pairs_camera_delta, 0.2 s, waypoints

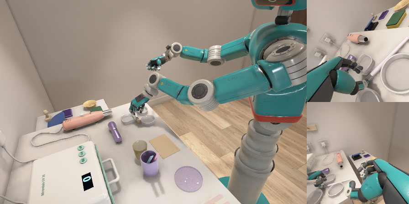R -6 -149 817, -27 87 -42, -93 -13 33, 13, tips 11 15 72, 11 47 73, 4 29 50, -7 26 44, -14 26 39. L -68 42 736, -4 82 57, 96 -13 26, 19, tips 10 -17 82, 15 -45 83, 4 -46 83, -7 -27 44, -14 -25 39. Camera 459, -6 -85 -52

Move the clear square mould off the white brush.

R: position x=+0 y=+0 z=+0 grip=-1 thumb thumb_x=+0 thumb_y=+0 thumb_z=+0 index index_x=-1 index_y=+0 index_z=+0 middle middle_x=+0 middle_y=+0 middle_z=+0 ring ring_x=+0 ring_y=+0 ring_z=+0 little little_x=+0 little_y=+0 little_z=+1 | L: position x=+0 y=+0 z=+0 rotation rx=+0.2 ry=+0.3 rz=-0.7 grip=+1 thumb thumb_x=+0 thumb_y=+0 thumb_z=+0 index index_x=+0 index_y=+0 index_z=+0 ring ring_x=+0 ring_y=+0 ring_z=+0 little little_x=-1 little_y=+0 little_z=+0
